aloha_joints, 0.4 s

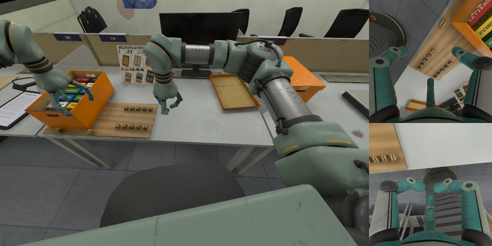R joints 95 14 -88 93 -122 113 1, 489 -7 227, 1 0 -100, -75 -66 -1, 17, tips 0 -19 130, 13 7 129, -13 8 129. L joints 96 50 -85 78 -132 125 39, 557 374 262, 0 0 -100, 59 81 0, 98, tips 0 56 146, 49 -28 146, -50 -28 146. Torso joints 344. Base. Head -10 52. Camera 101 -11 621, 60 -11 -79, -17 -98 0
[1.684, 0.872, -1.484, 1.364, -2.301, 2.178, 0.673, 0.69, 0.000, 0.056, 0.146, 0.049, -0.028, 0.146, -0.050, -0.028, 0.146, 1.660, 0.246, -1.543, 1.625, -2.136, 1.967, 0.011, 0.12, 0.000, -0.019, 0.130, 0.013, 0.007, 0.129, -0.013, 0.008, 0.129, 0.344, 0.000, 0.000, 0.000, -0.174, 0.908]

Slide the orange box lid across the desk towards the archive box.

[1.681, 0.873, -1.483, 1.364, -2.301, 2.175, 0.674, 0.70, 0.000, 0.058, 0.146, 0.050, -0.029, 0.146, -0.050, -0.028, 0.147, 1.625, 0.499, -1.555, 1.643, -2.167, 1.957, 0.003, 0.21, 0.000, -0.023, 0.133, 0.020, 0.012, 0.133, -0.020, 0.012, 0.133, 0.345, 0.000, 0.000, 0.000, -0.174, 0.908]
